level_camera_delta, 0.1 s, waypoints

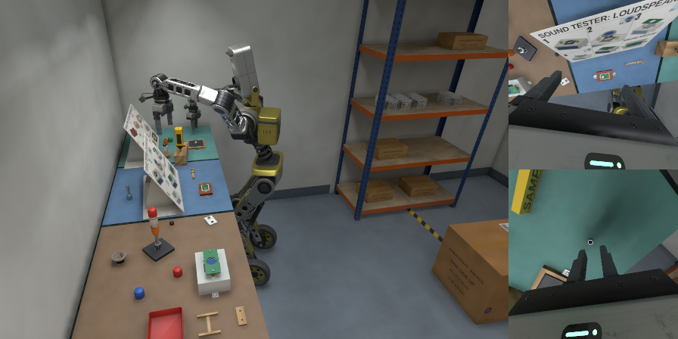R -418 935 2265, 0 100 -1, 48 1 88, 25. L -400 594 1434, 0 100 0, 17 0 98, 110. Base. Camera 991, 1 49 87, 100 -2 0

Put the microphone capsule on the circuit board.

R497513502501507500500 L500500500 B500500500
